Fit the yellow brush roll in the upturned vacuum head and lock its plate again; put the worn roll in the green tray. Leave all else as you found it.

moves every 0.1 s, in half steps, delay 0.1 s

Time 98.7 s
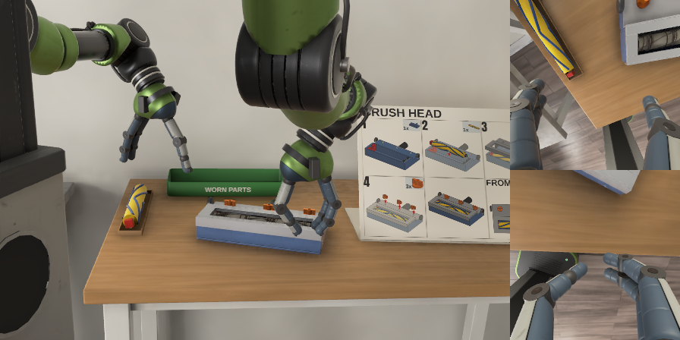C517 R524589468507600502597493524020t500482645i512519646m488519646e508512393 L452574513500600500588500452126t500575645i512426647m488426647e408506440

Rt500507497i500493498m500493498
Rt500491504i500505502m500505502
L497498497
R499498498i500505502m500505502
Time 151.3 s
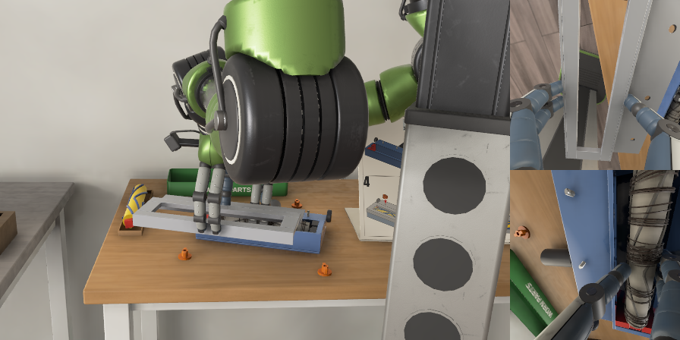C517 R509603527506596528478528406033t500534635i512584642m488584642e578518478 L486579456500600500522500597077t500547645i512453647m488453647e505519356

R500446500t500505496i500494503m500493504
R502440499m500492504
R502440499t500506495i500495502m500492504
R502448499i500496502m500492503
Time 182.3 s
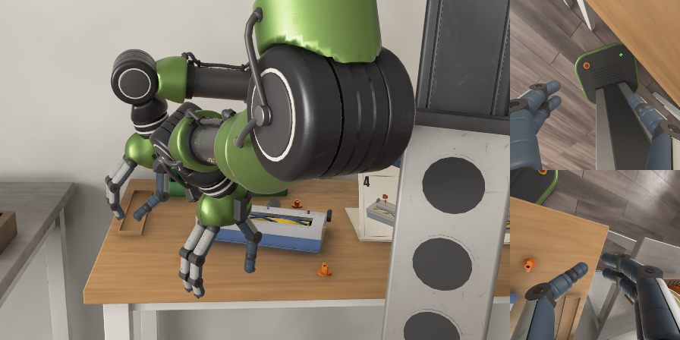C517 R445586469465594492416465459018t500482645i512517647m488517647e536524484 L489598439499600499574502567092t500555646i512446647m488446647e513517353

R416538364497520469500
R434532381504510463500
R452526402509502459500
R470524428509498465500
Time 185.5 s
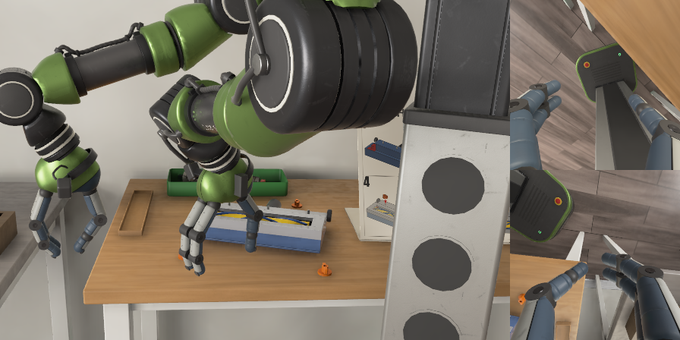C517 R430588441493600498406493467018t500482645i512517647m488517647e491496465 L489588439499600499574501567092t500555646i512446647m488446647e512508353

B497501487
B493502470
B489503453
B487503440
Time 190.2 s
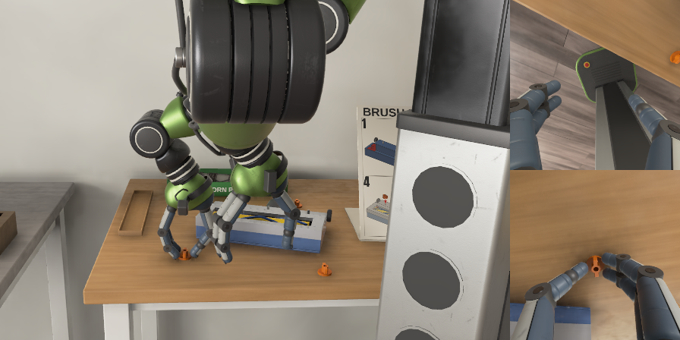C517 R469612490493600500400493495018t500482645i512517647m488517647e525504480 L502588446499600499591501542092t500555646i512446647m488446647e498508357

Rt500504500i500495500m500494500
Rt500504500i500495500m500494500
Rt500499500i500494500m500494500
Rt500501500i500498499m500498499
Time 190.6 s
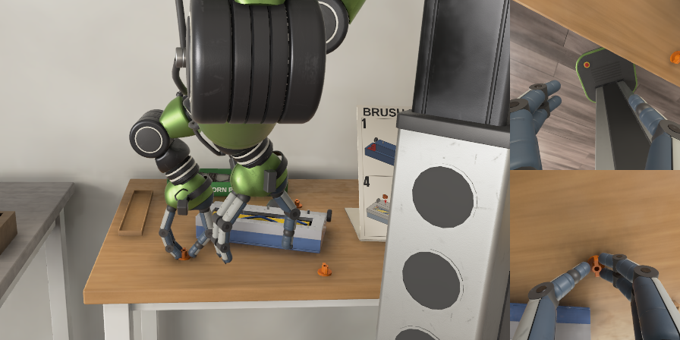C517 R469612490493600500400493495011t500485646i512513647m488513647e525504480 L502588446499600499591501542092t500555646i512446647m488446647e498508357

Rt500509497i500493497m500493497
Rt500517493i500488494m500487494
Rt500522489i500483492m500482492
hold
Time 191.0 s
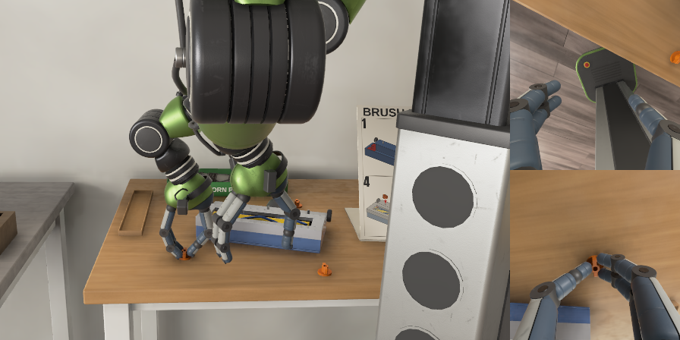C517 R469612490493600500400493495006t500488645i512511647m488511647e525504480 L502588446499600499591501542092t500555646i512446647m488446647e498508357

R504492499i500483492
R504474499500496500500
R504446501500480500500
R503420501500456500500
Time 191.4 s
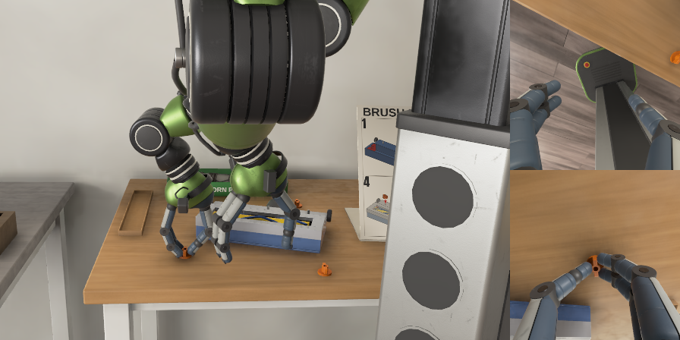C517 R469610490493600500400493495006t500488645i512511647m488511647e526505480 L502588446499600499591501542092t500555646i512446647m488446647e498508357

R508412516500428500500
R517422541500408500500
R526442573500396500500
R535466604502390499500
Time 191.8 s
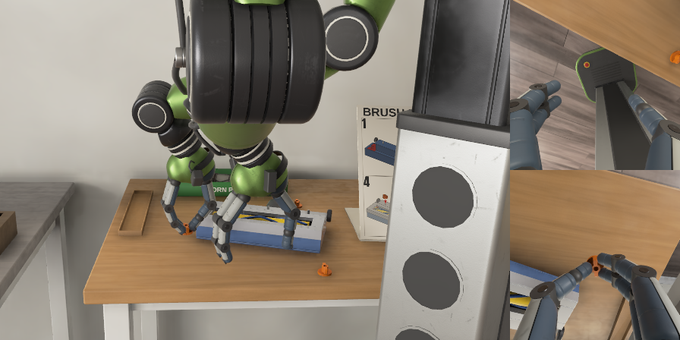C517 R470598493493600497409493460007t500488645i512512647m488511647e536509478 L502588446499600499591501542092t500555646i512446647m488446647e498508357

R542482625502388499500
R546492634502386499500
R549496638504386499500
R549498638504386501500
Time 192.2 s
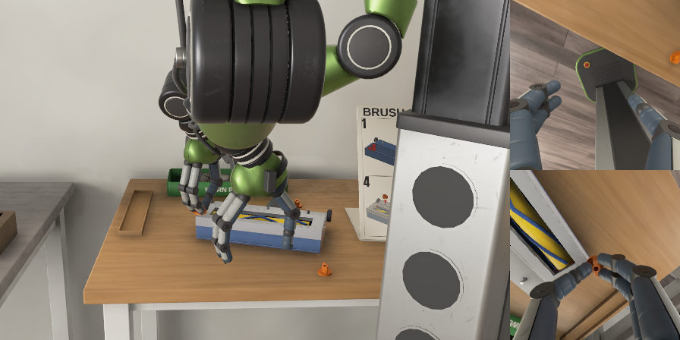C517 R476595511496600493446492417007t500488645i512512647m488511647e547513479 L502588446499600499591501542092t500555646i512446647m488446647e498508357

R547498632504392501500
R542498623504400501500
R534500602505416502500
R526506578505438502500
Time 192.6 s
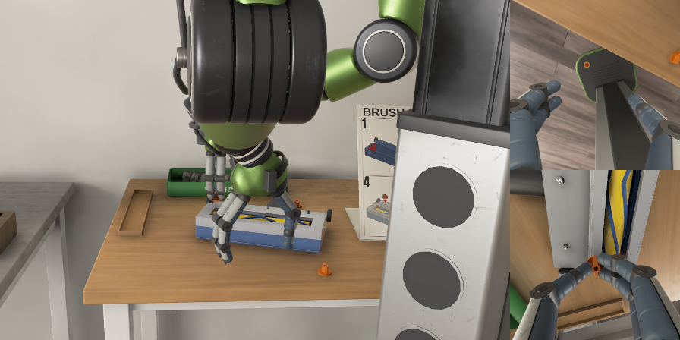C517 R483595530501600492498492400007t500488645i512512647m488511648e556514480 L502588446499600499591501542092t500555646i512446647m488446647e498508357

R517510549505460502500
R509510524503480501500
hold
hold
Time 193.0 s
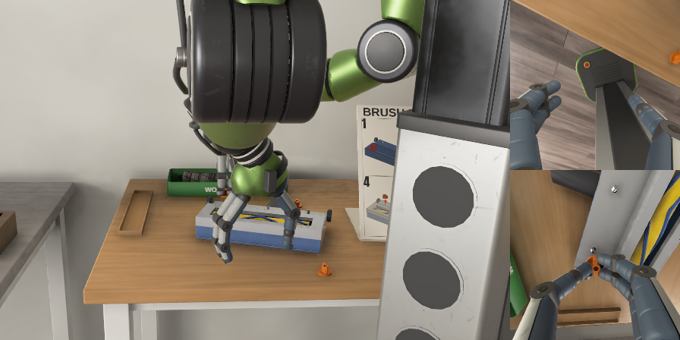C517 R485596538502600493520493402007t500488645i512512647m488511648e558514480 L502588446499600499591502542092t500555646i512446647m488446647e498508357

hold
R502498499
hold
R506500500
R513506502
R520510501499500503500
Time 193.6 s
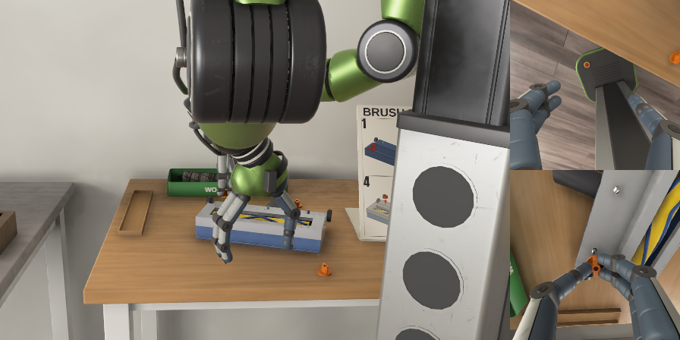C517 R486597538502600494521493402007t500488645i512512647m488511648e558514480 L502588446499600499591502542092t500555646i512446647m488446647e498508357

R520516503
R516516503
hold
hold
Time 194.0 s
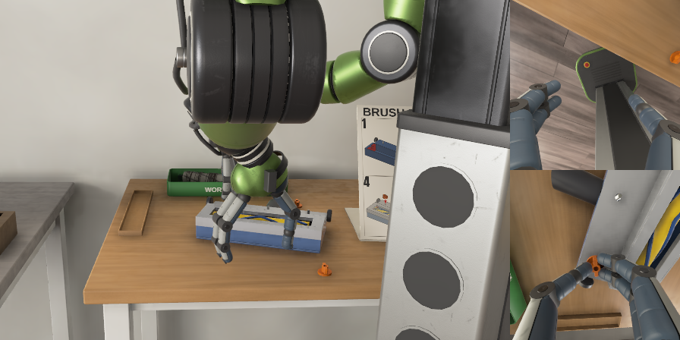C517 R488599539501600493521493402007t500488645i512512647m488511648e559514480 L502588446499600499591502542092t500555646i512446647m488446647e498508357

hold
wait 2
R503500497
R503502497497500499500
R501506497
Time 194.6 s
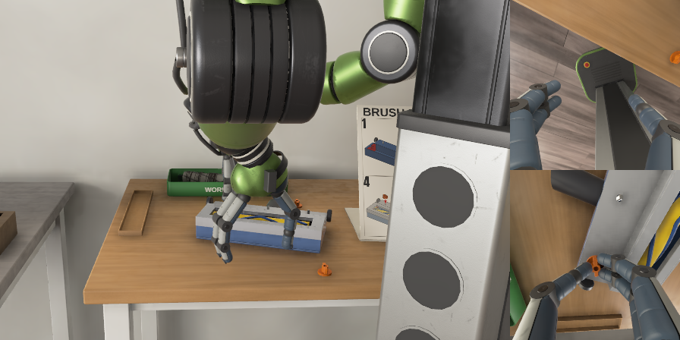C517 R488600539501600493521493402007t500488645i512512647m488512648e559514480 L502588446499600499591502542092t500555646i512446647m488446647e498508357

R501510497
R500512500
R502512499
R502510499
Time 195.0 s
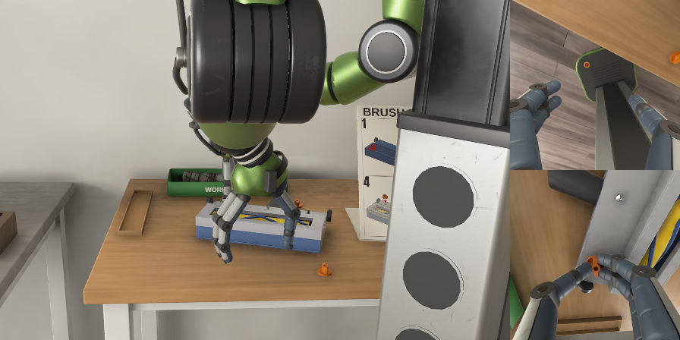C517 R488601539501600492521492403007t500488645i512512647m488511647e558514480 L502588446499600499591502542092t500555646i512446647m488446647e498508357

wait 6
R499500498
hold
hold
R499500498501510502500
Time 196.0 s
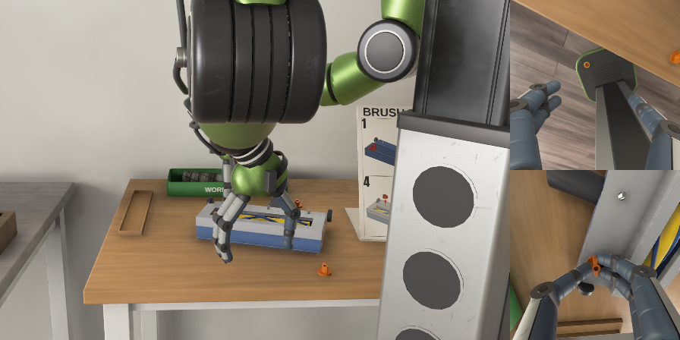C517 R488602539501600492521492403007t500488644i512512647m488512648e558514481 L502588446499600499591502542092t500555646i512446647m488446647e498508357

R499500498503522501500
R500502500503542501500
R500502500501558502500
R502502499500580500500
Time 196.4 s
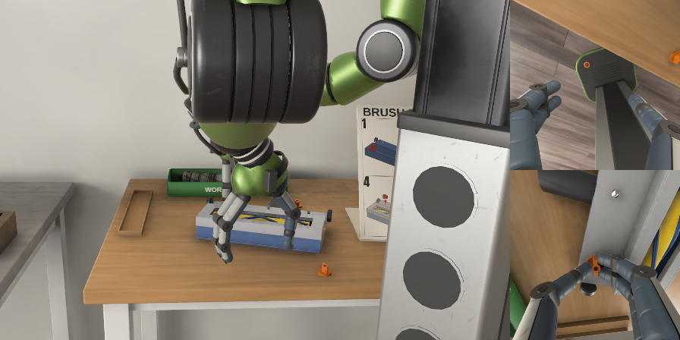C517 R488602539500600492509492401007t500488644i512512647m488512648e557514481 L502588446499600499591502542092t500555646i512446647m488446647e498508357

R502502499500598500500
R502502499500610500500
R502502499500616500500
R501502497500620500500
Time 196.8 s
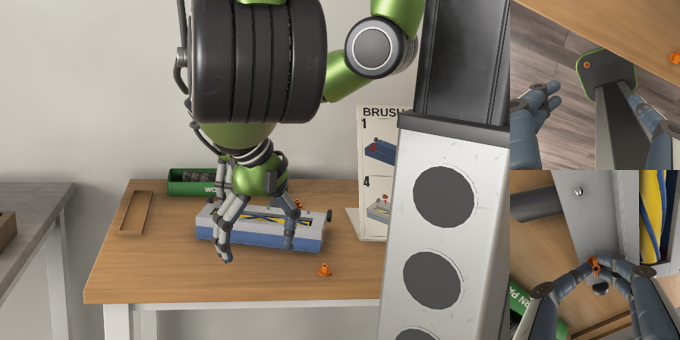C517 R488602539495600493461492408007t500488644i512512647m488512648e553513483 L502588446499600499591502542092t500555646i512446647m488446647e498508357

R501502497499620498500
R501502497499622498500
R501502497499620498500
R501502497499620498500
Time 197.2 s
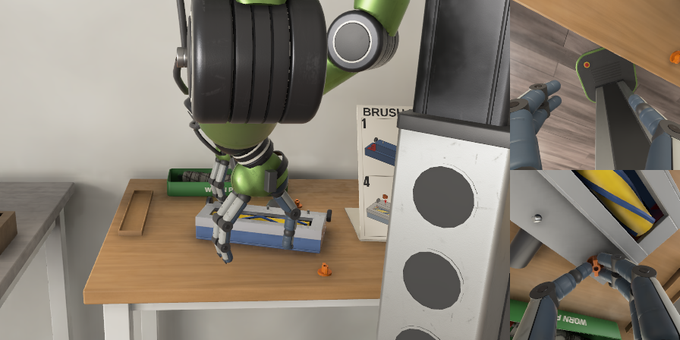C517 R488602538492600497414492449007t500488644i512512647m488511648e545511488 L502588446499600499591502542092t500555646i512446647m488446647e498508357

R501502497499620498500
R501502497498622501500
R501502497498622501500
R501502497498622501500
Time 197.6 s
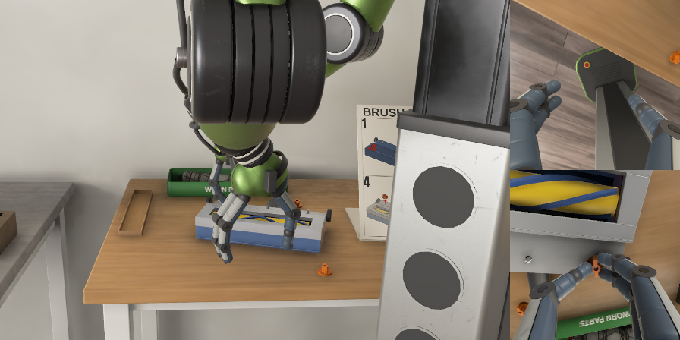C517 R488603538492600502401492509007t500488644i512512647m488511648e540509493 L502588446499600499591502542092t500555646i512446647m488446647e498508357

R501502497497620499500
R501502497497620499500
R502502499498618501500
R502502499498610501500
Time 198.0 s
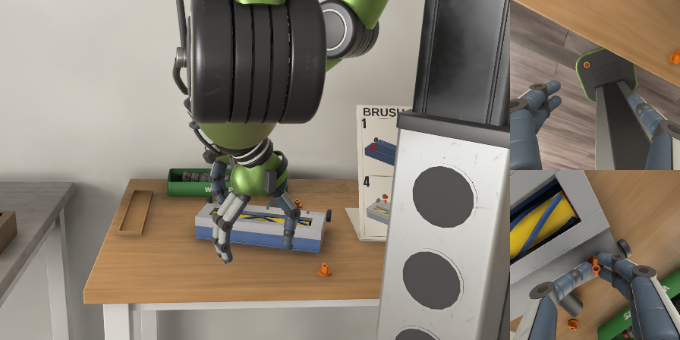C517 R488603538495600506425492565007t500488644i512512647m488512648e538507497 L502588446499600499591502542092t500555646i512446647m488446647e498508357

R502502499498596501500
R502502499498580501500
R502500499498564501500
R502500499498552501500
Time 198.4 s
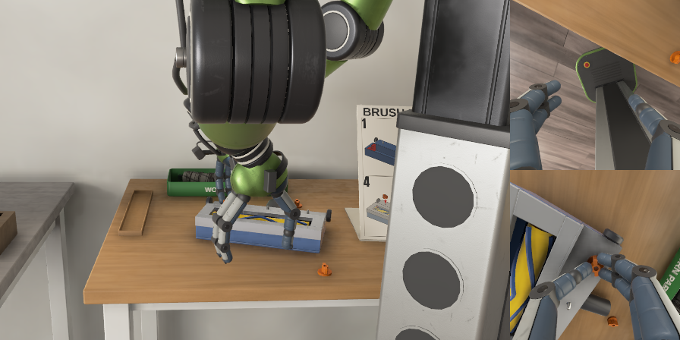C517 R488603538498600508465492593007t500488644i512512647m488512648e540508498 L502588446499600499591502542092t500555646i512446647m488446647e498508357

R502500499500542500500
R502500499500536500500
R501500497500534500500
R501500497500534500500
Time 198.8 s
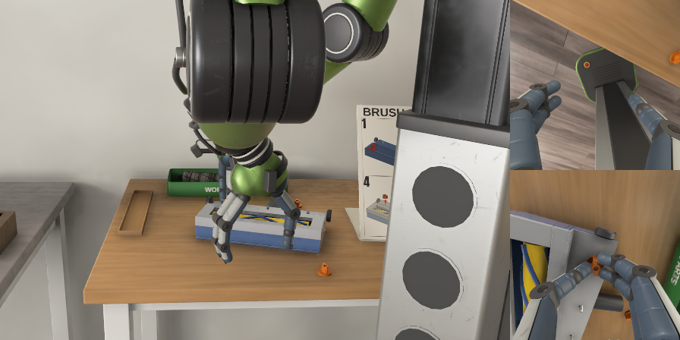C517 R488603538500600508487492599007t500488644i512512647m488512648e543508498 L502588446499600499591502542092t500555646i512446647m488446647e498508357

R502500499498534501500
R502500499498534501500
R502500499499534503500
R501500497501534502500
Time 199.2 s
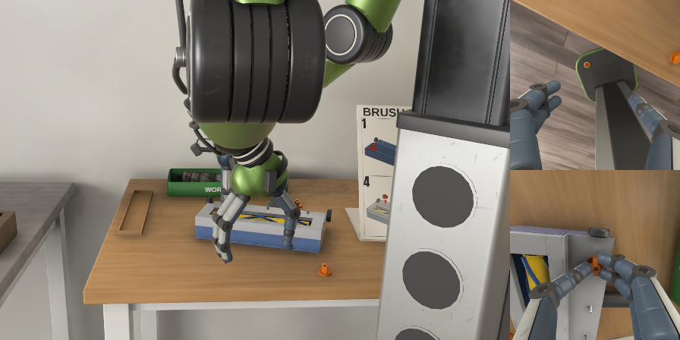C517 R488603538501600508505492600007t500488644i512512647m488512648e544509497 L502588446499600499591502542092t500555646i512446647m488446647e498508357

R502498499500498500500
hold
hold
R500498500500494500500
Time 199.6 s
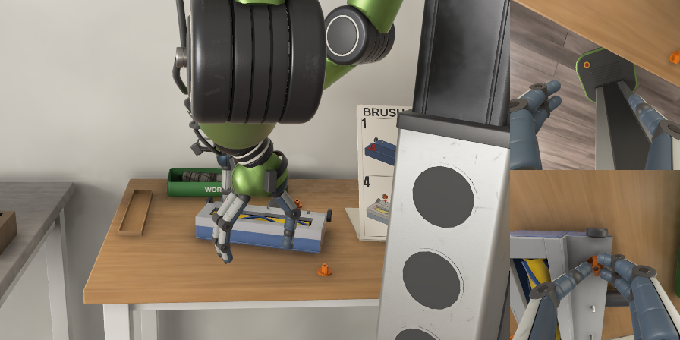C517 R488603538501600508508492599007t500488644i512512647m488512648e545509496 L502588446499600499591502542092t500555646i512446647m488446647e498508357

hold
Rm500482491
Rt500516492i500486493m500485492
Rt500506497i500495496m500494496
Rt500496501i500503499m500503499
Rt500494501i500505499m500505499
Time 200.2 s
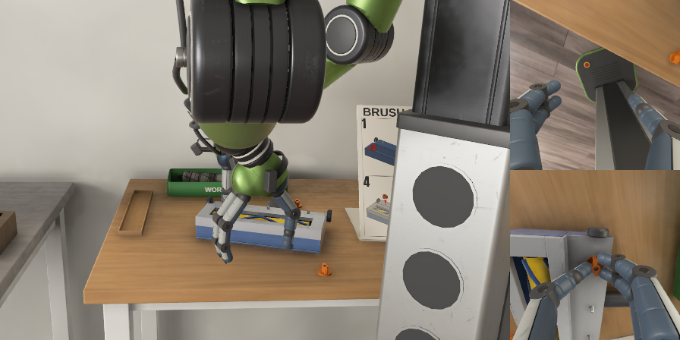C517 R488603538501600508507492599007t500488644i512512647m488512647e545509497 L502588446499600499591502542092t500555646i512446647m488446647e498508357

Rt500493502i500506501m500506500
Ri500504501m500504500
Rt500498500
hold
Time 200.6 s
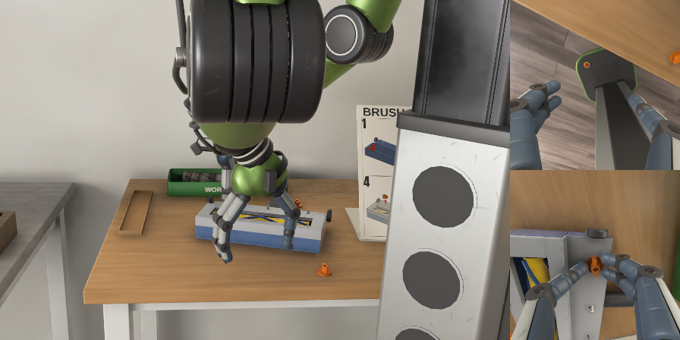C517 R488603538501600508506492599019t500481646i512517647m488517646e544509497 L502588446499600499591502542092t500555646i512446647m488446647e498508357

Rt500501500
R501498497
R501484497500498500500
R504464499500492500500
R520452510500470500500
R545452526500442500500
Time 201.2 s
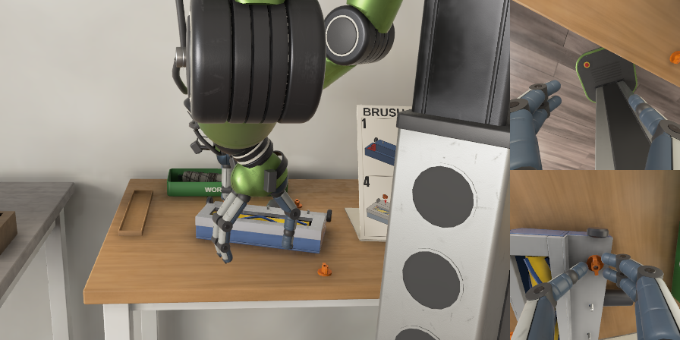C517 R488601538501600508505492600018t500482646i512517647m488517646e545510496 L502588446499600499591502542092t500555646i512446647m488446647e498508357

R576466547505414502500
R604480565510394503500
R624492575510382503500
R633496580504376499500
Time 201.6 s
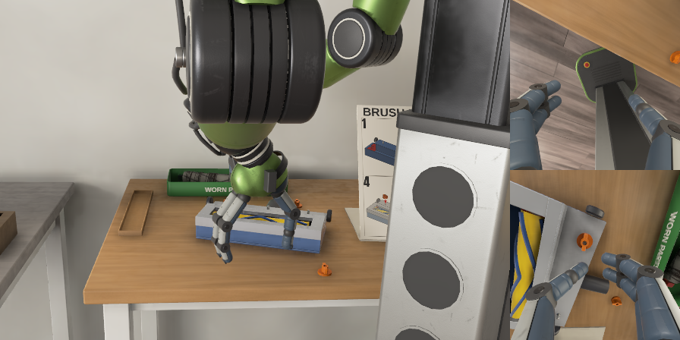C517 R497595544496599510470490595018t500482646i512517647m488517646e549511495 L502588446499600499591501542092t500555646i512446647m488446647e498508357

R637498581499374492500
R635498581496374489500
R622510573496380489500
R600526560497388491500
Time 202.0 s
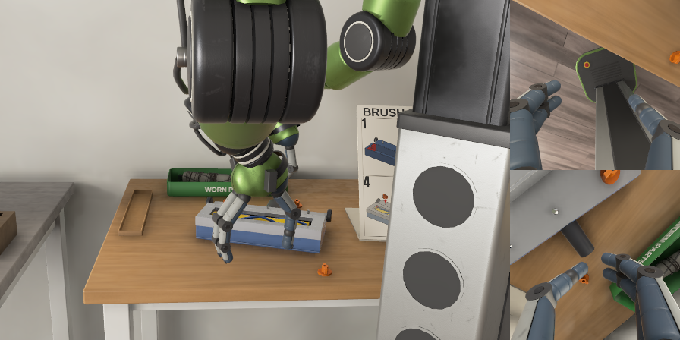C517 R516595556491599507419489557018t500482646i512517647m488517646e554512494 L502588446499600499591502542092t500555646i512446647m488446647e498508357

R569540539500406494500
R539548520501426496500
R520540508501450497500
R507526502
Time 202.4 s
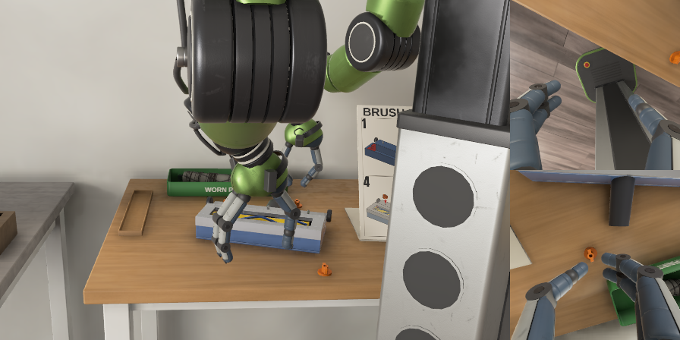C517 R529600563492600500401492508018t500482646i512517647m488517646e556512495 L502588446499600499591502542092t500555646i512446647m488446647e498508357

hold
hold
hold
hold
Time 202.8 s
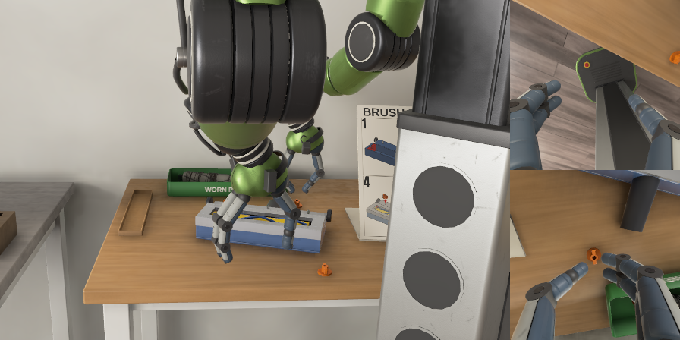C517 R529603564493600499400493496018t500482646i512517647m488517646e556512495 L502588446499600499591502542092t500555646i512446647m488446647e498508357

R501514497502500499500
R501528496
R501536496
R499536498
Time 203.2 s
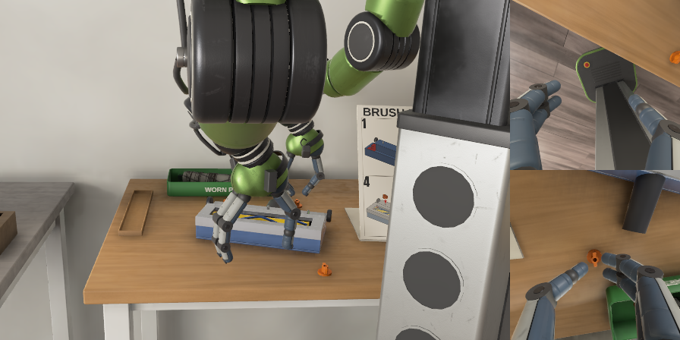C517 R530605564493600500400493496018t500482646i512517647m488517646e555512495 L502588446499600499591502542092t500555646i512446647m488446647e498508357

R500532500
R500530500
R501522497
hold
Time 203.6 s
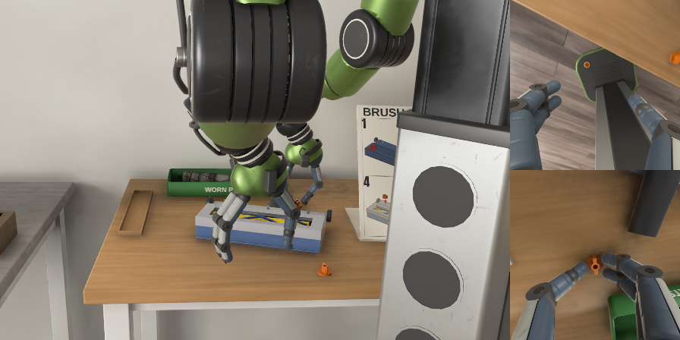C517 R529611564493600500400493496018t500482646i512517647m488517646e554511498 L502588446499600499591502542092t500555646i512446647m488446647e498508357

hold
hold
hold
Rt500505500i500495500m500496500
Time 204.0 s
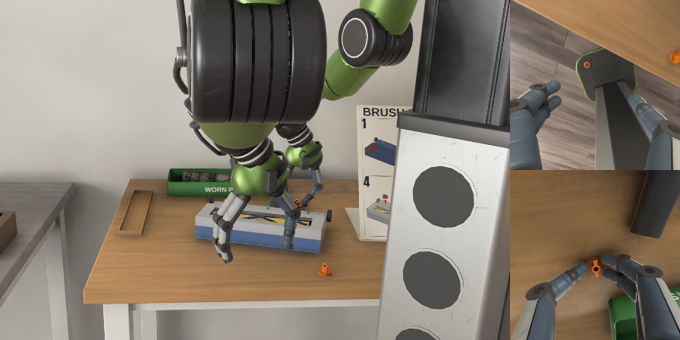C517 R529612564493600500400493496018t500482646i512517647m488517646e553510499 L502588446499600499591502542092t500555646i512446647m488446647e498508357

hold
Rt500506500i500494500m500496500
Rt500506500i500494500m500496500
Rt500505498i500496498m500497499
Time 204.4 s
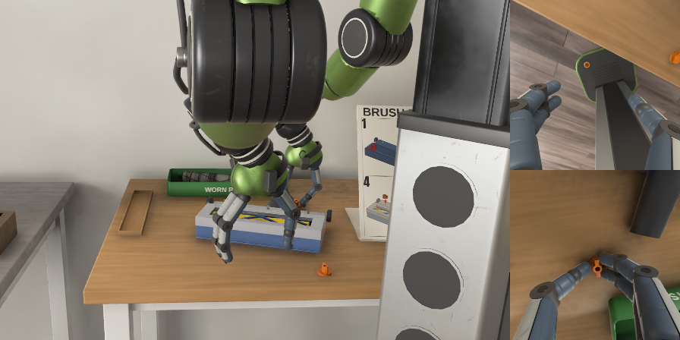C517 R529612564493600500400493496011t500486646i512514647m488515647e553510499 L502588446499600499591502542092t500555646i512446647m488446647e498508357

Rt500512494i500490495m500491496
Rt500518490i500485493m500486494
Rt500518490i500484492m500485493
R502496499
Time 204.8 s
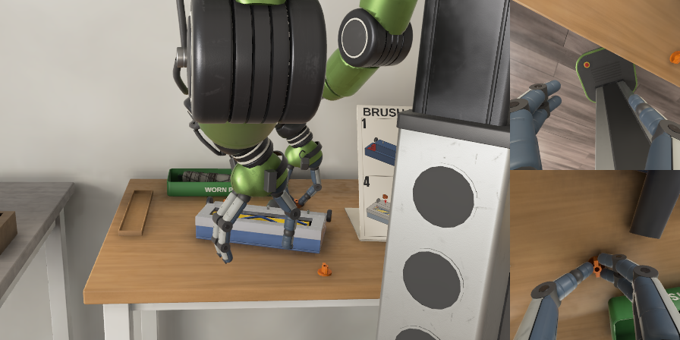C517 R529612564493600500400493496007t500489644i512513647m488514647e553510499 L502588446499600499591502542092t500555646i512446647m488446647e498508357

R502482499500496500500
R502460499500490500500
R502438499502466499500
R501422496502442499500
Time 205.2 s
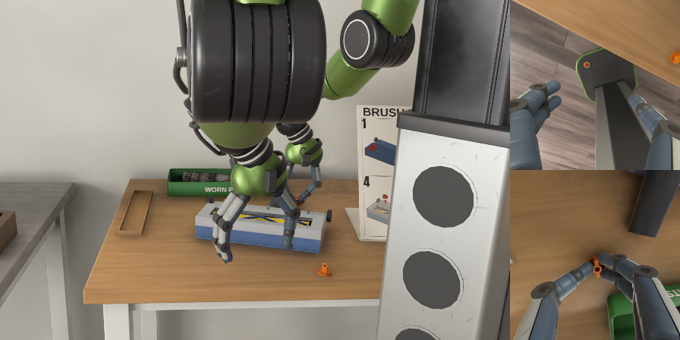C517 R529609564493600500400493493007t500490644i512513647m488514647e554511498 L502588446499600499591502542092t500555646i512446647m488446647e498508357

R492422484500416500500
R481428471500402500500
R465450449500392500500
R450470431502390499500
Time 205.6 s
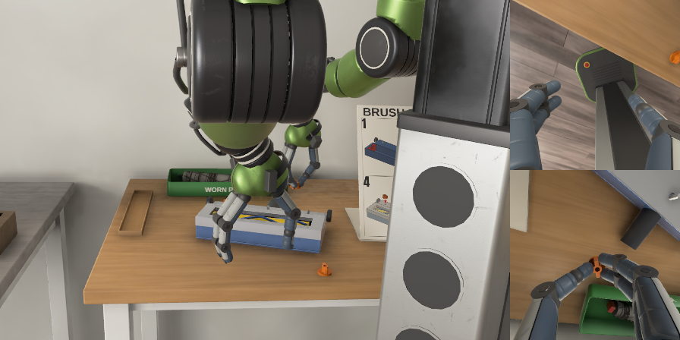C517 R528598562494600497412493454007t500490644i512513647m488514647e559514488 L502588446499600499591502542092t500555646i512446647m488446647e498508357

R439486418502388499500
R434494411502388499500
R433498407500388500500
R433500407500390500500
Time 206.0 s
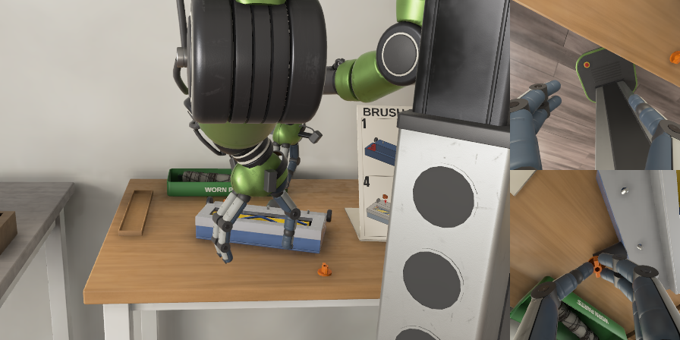C517 R519595550497600494452494412007t500490644i512513647m488514647e566515476 L502588446499600499591502542092t500555646i512446647m488446647e498508357

R437500412501398502500
R445502422501408502500
R458506441501430502500
R472512457499452503500
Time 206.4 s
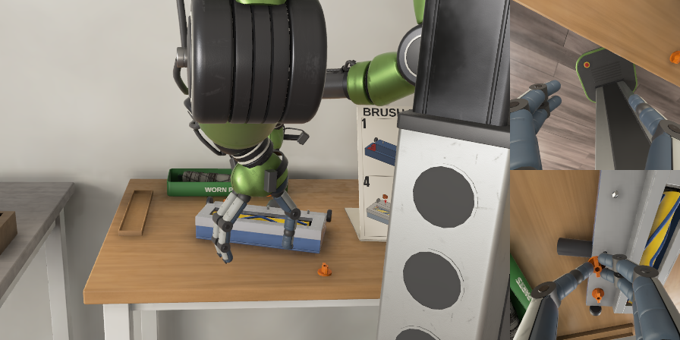C517 R509595537501600494504494400007t500490644i512513647m488514647e572515470 L502588446499600499591502542092t500555646i512446647m488446647e498508357

R483512476499472503500
hold
hold
hold
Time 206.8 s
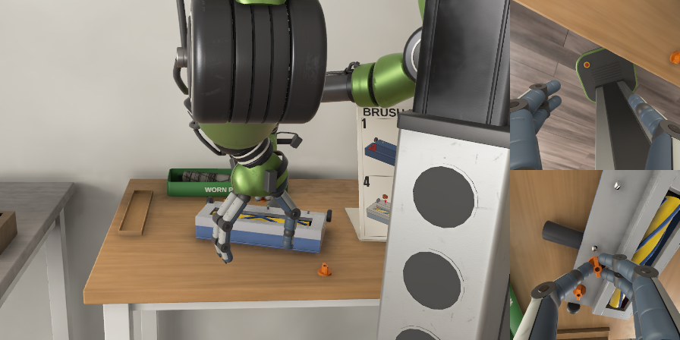C517 R506597533502600494520494402007t500490644i512513647m488514647e574515469 L502588446499600499591502542092t500555646i512446647m488446647e498508357

hold
R511502502
R521506505
R527512505
R525516506
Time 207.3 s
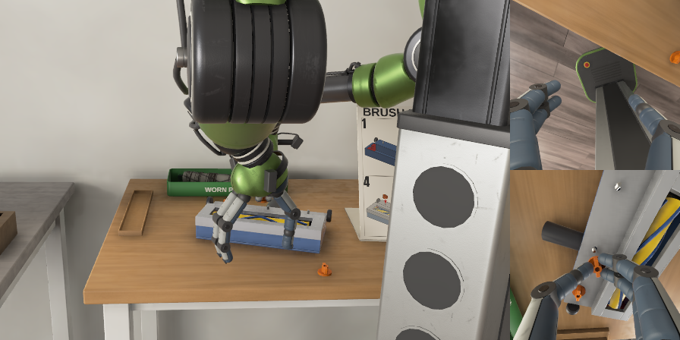C517 R507597533501600494521494402007t500490644i512513647m488514647e575515469 L502588446499600499591502542092t500555646i512446647m488446647e498508357

R518514502
hold
R504504501
hold
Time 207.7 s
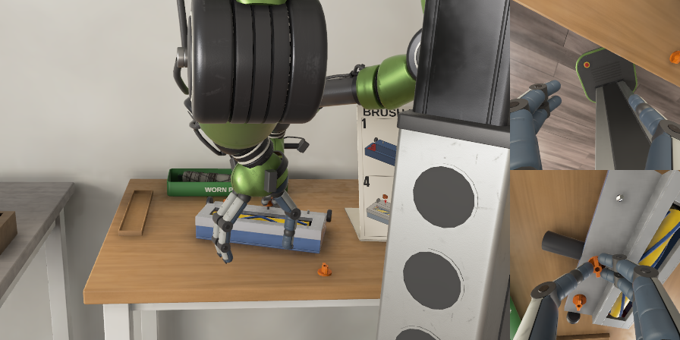C517 R510600534501600494521494402007t500490644i512513647m488514647e575514468 L502588446499600499591502542092t500555646i512446647m488446647e498508357

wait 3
R500500500
R501502502
R501508502
R500510500
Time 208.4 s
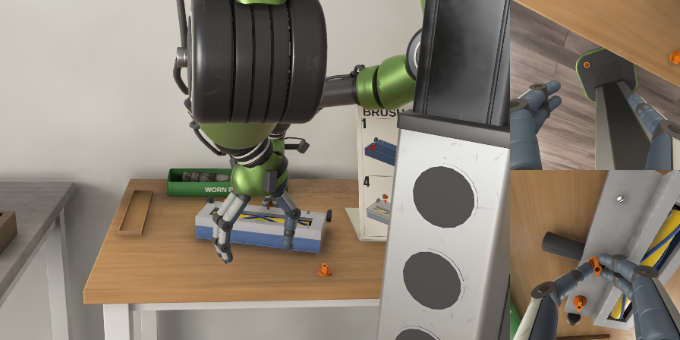C517 R510600534501600494521494402007t500490644i512513647m488514647e575515468 L502588446499600499591502542092t500555646i512446647m488446647e498508357

R500512500
R501512497
hold
hold
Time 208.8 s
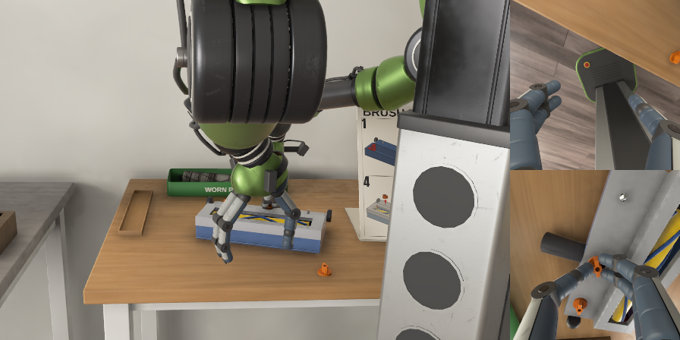C517 R510602534501600494521494402007t500490644i512513647m488514647e575515468 L502588446499600499591502542092t500555646i512446647m488446647e498508357

R500500500
hold
R500498500
hold
R500498500500504500500
